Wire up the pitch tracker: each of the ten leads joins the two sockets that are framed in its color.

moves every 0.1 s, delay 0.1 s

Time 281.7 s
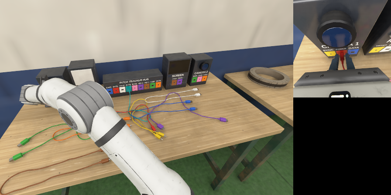C538 R379616400483566573597500523022e465551310 E488538

R504488491
R515483485500504500500
R533483480500512500500
R547488479499520500508
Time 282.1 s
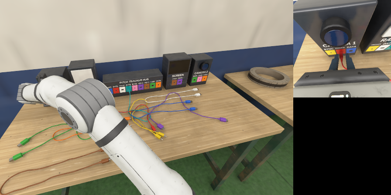C538 R384611395486566573598500519022e469544305 E488538

R555494481498526500500
R556499484497530499500
R553500485498531499500
R550500485498532500500
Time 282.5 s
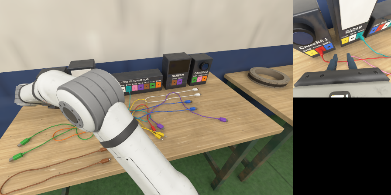C538 R409609387518568571597500475030e474539301 E488538

R548500486498532500500
R545500487498532500500
R543501488498532501500
R543501488498532501500
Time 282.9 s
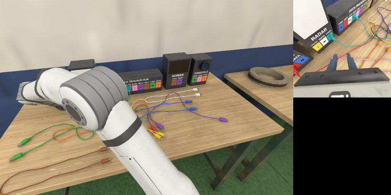C538 R428609381546571554576501435030e476538303 E488538

R543500488498532501500
R542500488499532501500
R541500488499531501500
R541500488499531501500
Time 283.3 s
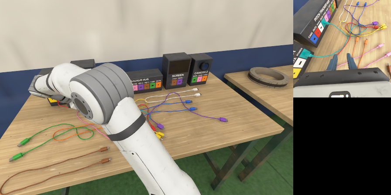C538 R444609376562572531544501410030e479538307 E488538

R542500488499531502500
R542500488499531502500
R542499488500531502500
R543499487500531501500
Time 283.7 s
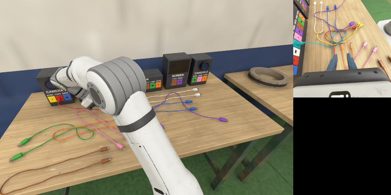C538 R462609371567575500500500400030e487535311 E488538

R545499486500531502500
R547500486500531502500
R549500486501531502500
R551502485501530501500
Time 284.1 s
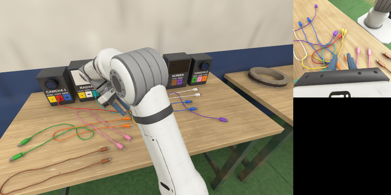C538 R481609365558576471455500411030e500530312 E488538

R553505484501528501500
R548510485501523501500
R539514488501518501500
R525517493500511500500
